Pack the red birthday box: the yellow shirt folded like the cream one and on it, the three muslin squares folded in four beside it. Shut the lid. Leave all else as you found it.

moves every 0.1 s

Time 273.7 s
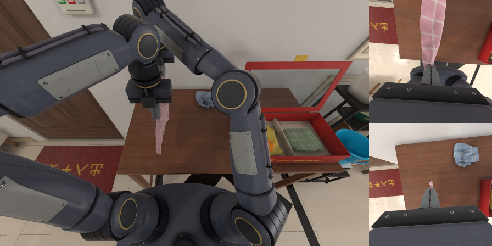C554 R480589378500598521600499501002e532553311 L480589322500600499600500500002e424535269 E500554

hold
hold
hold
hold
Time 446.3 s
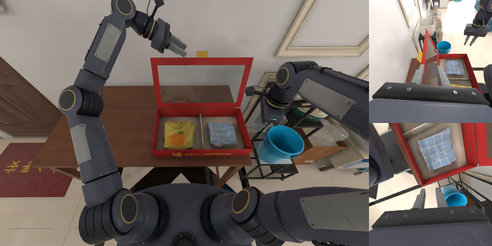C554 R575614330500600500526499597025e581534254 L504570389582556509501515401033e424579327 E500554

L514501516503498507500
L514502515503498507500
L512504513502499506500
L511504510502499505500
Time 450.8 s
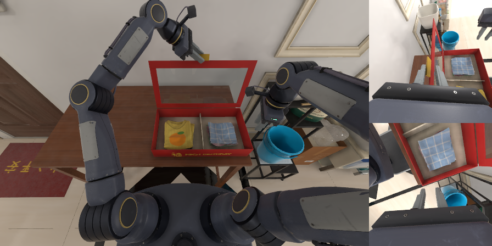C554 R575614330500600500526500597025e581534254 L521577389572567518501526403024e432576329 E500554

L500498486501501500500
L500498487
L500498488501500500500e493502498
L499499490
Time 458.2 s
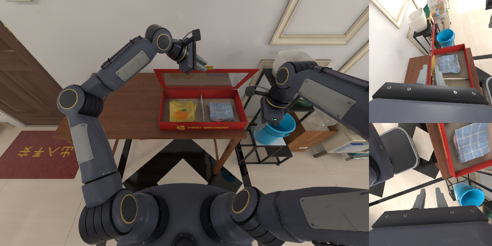C554 R575614330500600500526500597025e581534254 L525585386572561533500547412016e422579327 E500554

L501498509 B489501500
L500499509 B490500501
L500499507 B491500500
L500499506 B492501500
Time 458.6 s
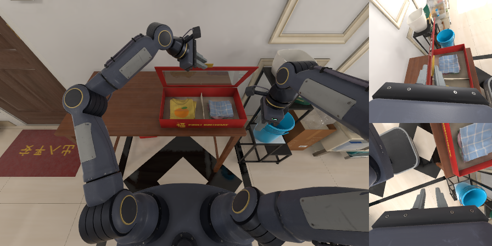C554 R575614330500600500526500597025e581534255 L525585391572561533500547412016e425579329 E500554

L501499505 B494501500
L500499504 B495501500
L500500503 B496500500
L500499501
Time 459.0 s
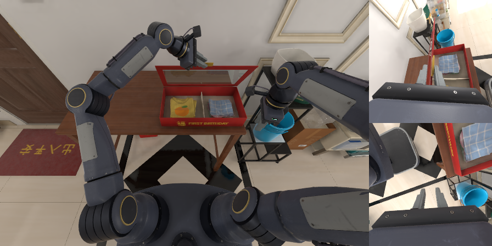C554 R575614330500600500526499597025e581534255 L526585393572561533500547412016e427580329 E500554

hold
hold
hold
hold
L500501496501500500500
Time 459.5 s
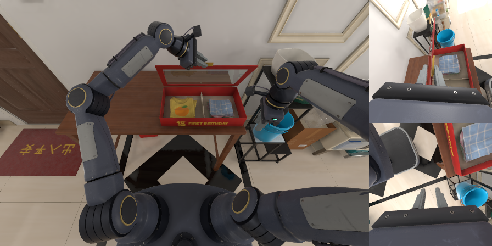C554 R575614330500600500526500597025e581534254 L526585393572561533500547412016e427580329 E500554

L500503492502500500500
L500503490503500500500
L499503490503500500500
L500505490503500500500
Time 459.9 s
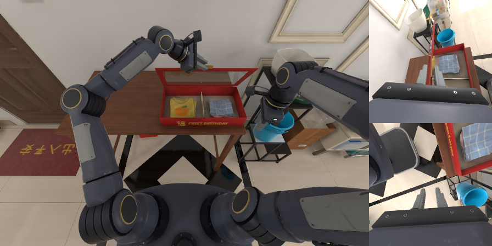C554 R575614330500600500526500597025e581534254 L526587390572560535500550413016e424579328 E500554

L500506490503500500500
L500506488504500500500
L500507487504501500500
L499508486505501500500
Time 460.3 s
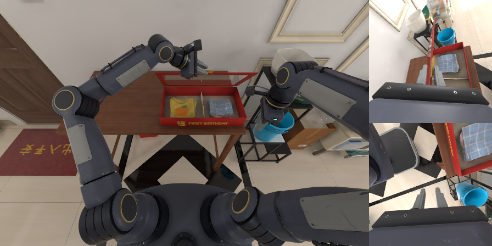C554 R575614330500600500526500597025e581534254 L526590385572558538500555416016e419579325 E500554

L500510485505500500500
L500511484505500500500
L500512484506500500500e489500494
L499514483507500500500
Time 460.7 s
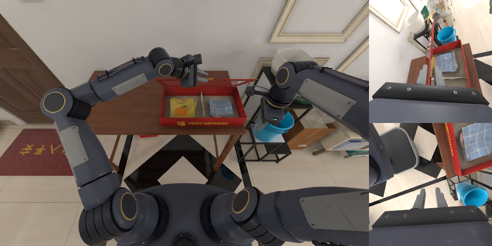C554 R575614330500600500526500597025e581534254 L526595379572555543500561421016e414578322 E500554

L499515484506500500500
L499517483506500500500
L500518483507500500500
L500518484507500500500
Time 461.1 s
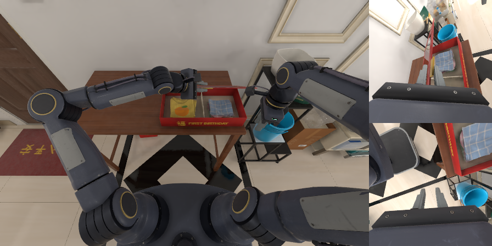C554 R575614330500600500526500597025e581534254 L526601373572551547500568427016e410575318 E500554

L500519485507500500500e496496495
L499519486507500500500
L499520486506500500500
L500519488506501500500
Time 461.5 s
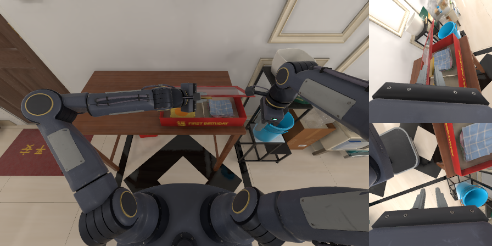C554 R575614330500600500526500597025e581534254 L526610367572546552500575434016e409575317 E500554

L500518490506500500500
L500517491506500500500
L500515492506500500500
L500515493506500500500
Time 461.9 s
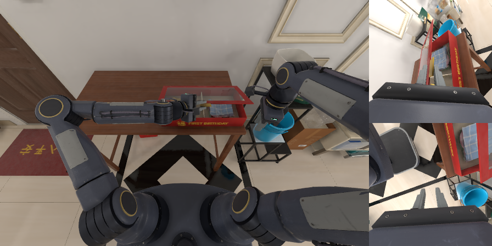C554 R575614330500600500526500597025e581534254 L526619363572540556500581442016e407585321 E500554

L500513494505500500500
L500512495504500500500
L499511495504500500500
L499511496504500500500
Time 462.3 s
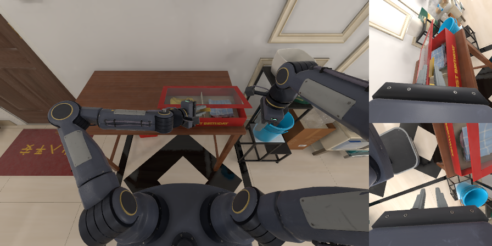C554 R575614330500600500526500597025e581534254 L526624361572537559500585447016e406594324 E500554

L500510497503500500500
L500508497503500500500
L500507497503500500500
L500504498
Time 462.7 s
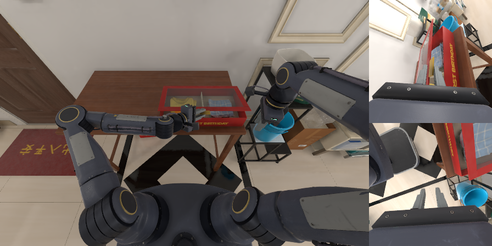C554 R575614330500600500526500597025e581534254 L526628360572534561500587451016e406601325 E500554

hold
hold
L500500499
L500501499501500500500
L500502498
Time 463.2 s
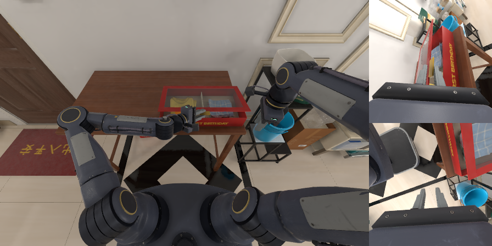C554 R575614330500600500526500597025e581534254 L526629360572533561500588452016e406602326 E500554

L500502498501500500500
L500502499
L499503499501500500500
L499503499
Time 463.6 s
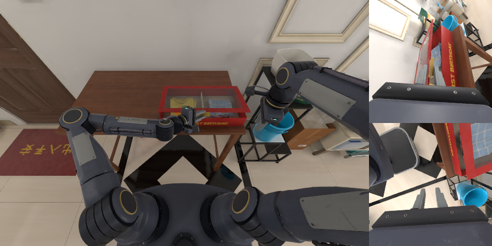C554 R575614330500600500526500597025e581534254 L526630359572533561500588453016e406604326 E500554

L500504498502500500500
L500504498
L500505498502500500500
L500505498
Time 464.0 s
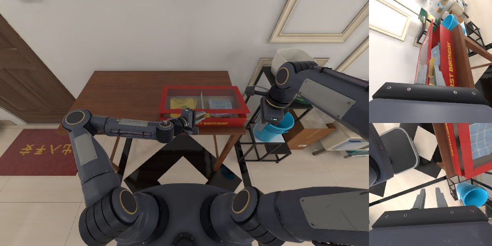C554 R575614330500600500526500597025e581534254 L526632359572531562500589455016e406607326 E500554

L500505498502500500500
L500504498
L500505498502500500500
L500505498
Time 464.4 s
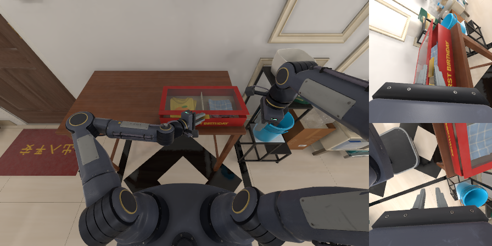C554 R575614330500600500526500597025e581534254 L526635359572530563500590457016e406611327 E500554

L500504499502500500500
L500504499e498520499
Re500501501 L500505499502500500500e499531498
L499505499e498536496
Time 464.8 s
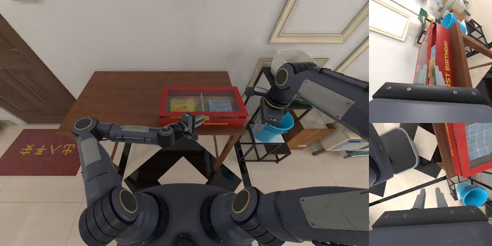C554 R575614330500600501526499597025e581534255 L526638358572528563500591459016e406620326 E500554

L499505499502500500500e501535495
L500504498e501536494
L500505499502500500500e503539492
L500505499502500500500e504540490
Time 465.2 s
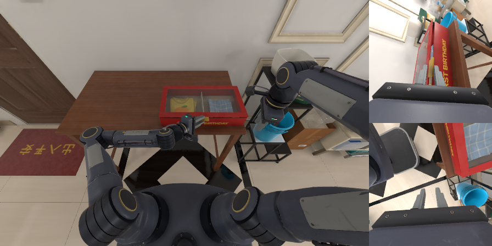C554 R575614330500600500526500597025e581534254 L526639358572527564500592462016e407635324 E500554

L499505499502500500500e506541487
L500504499502500500500e507538487
L500503499502500499500e508536486
L500504499502500499500e508533486
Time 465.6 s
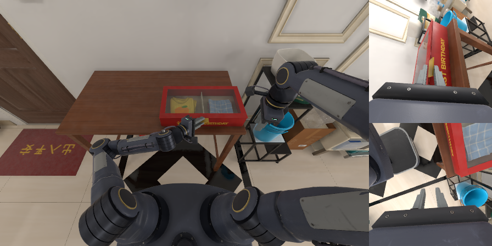C554 R575614330500600500526500597025e581534254 L526642358572525565500593464016e410651318 E500554

L499503499502500500500e509529486
L499503499e508524488
L500502499501500500500e508520489
L500502500502500500500e507517490
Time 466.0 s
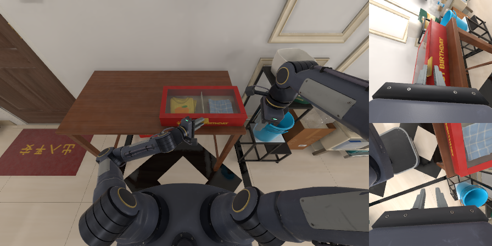C554 R575614330500600500526500597025e581534254 L526643358572524565500594466016e413662313 E500554

Le506514491
L500501499
hold
L500499499
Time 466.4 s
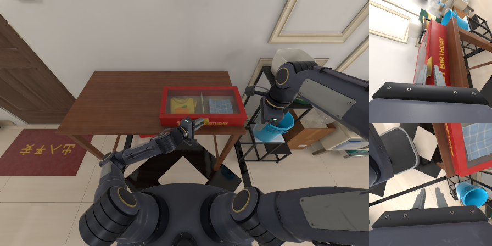C554 R575614330500600500526500597025e581534255 L526643358572522565500595468017e415666310 E500554

hold
hold
hold
hold
hold
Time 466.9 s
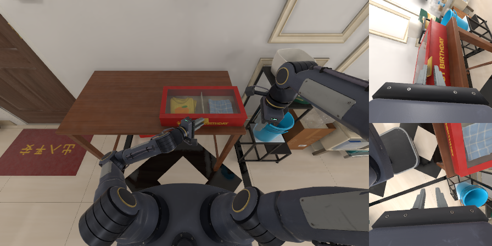C554 R575614330500600500526500597025e581534255 L526643358572523565500595467016e415665311 E500554

L497499496499500500512e496497500
L494499493e492494499
L491499491e488494497
L490499489e488497494
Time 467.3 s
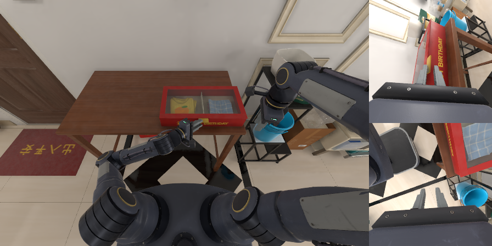C554 R575614330500600500526500597025e581534255 L523643355572524565500594466022e412664310 E500554

L488498486e488499492
L487498485e488500490
L488498485e489501490
L489498487e490501490
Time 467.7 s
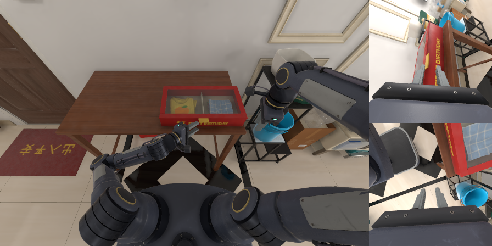C554 R575614330500600500526500597025e581534255 L518642349572523565500594466028e407664306 E500554

L492499489e492501492
L494499492e494500495
L497499495e497500497
Le499500499
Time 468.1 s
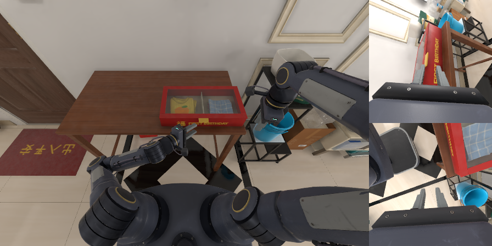C554 R575614330500600500526500597025e581534255 L516642347572523565500594466028e405664304 E500554

L500499499
hold
R500499499500500500540 L500499499500500500540
R500499499500500500540 L498497497498500500540e497492505
R500499499500500500540 L496494495496500500540e493484509
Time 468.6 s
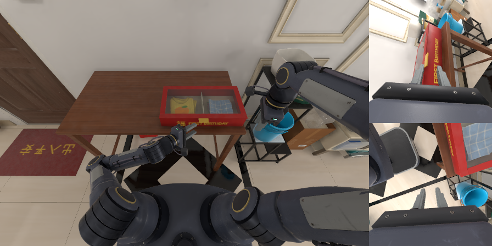C554 R575614330500600500526500597026e581534255 L516642346572525565500593464040e404663304 E500554

R500499499500500500540 L494491494494500500540e490476512
R500500499500500500540 L493490493493500500540e490475512
R500500499500500500540 L492488492491499500540e492478512
R499499499500500500540 L490485491489499500534e493476512
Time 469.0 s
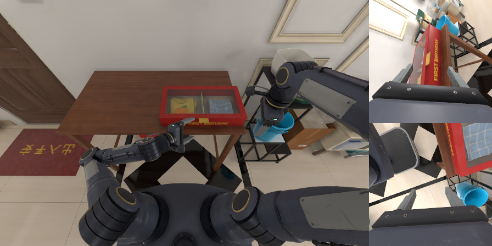C554 R575614330500600500526500597083e581534255 L512637343572532562500588453097e400653309 E500554

R499499499501500500534 L489482491488500500500e491471510
L489481492487500500500
R500500499500500500500 L488479493487499501500
L488478493486498502500
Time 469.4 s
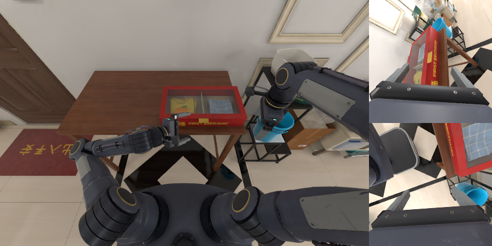C554 R575614330500600501526499597110e581534255 L507629340571544555500578437110e396639314 E500554

R500499499 L489477493486498502500
L489477494487499501500
L490479495488499501500e497477503
L491481496489499501500e499481503
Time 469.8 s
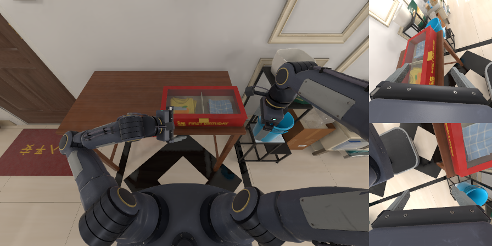C554 R575614330500600501526499597110e581534255 L503619338569556547500564423110e394625316 E500554

L493483496490499501500e500482503
L494486497492499501500e500485502
L495488499494499501500
L496490500495500501500
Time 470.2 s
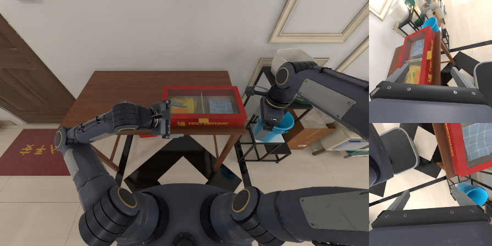C554 R575614330500600501526499597110e581534255 L500614337567562541500555416110e394619317 E500554

L498494499
hold
hold
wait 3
R501500499
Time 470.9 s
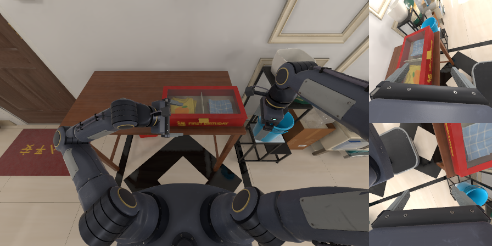C554 R575614330500600501526499597110e581534255 L500613337567563540500554416110e394617317 E500554

hold
hold
hold
hold
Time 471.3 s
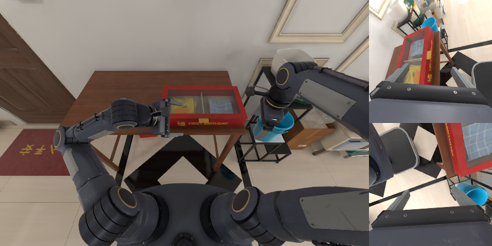C554 R575614330500600501526499597110e581534255 L500613337567563540500554416110e394617317 E500554

hold
hold
hold
hold
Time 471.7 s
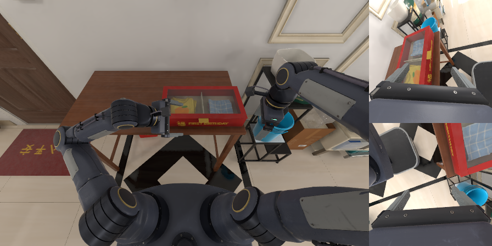C554 R575614330500600501526499597110e581534255 L500613337567563540500554416110e394617317 E500554

done
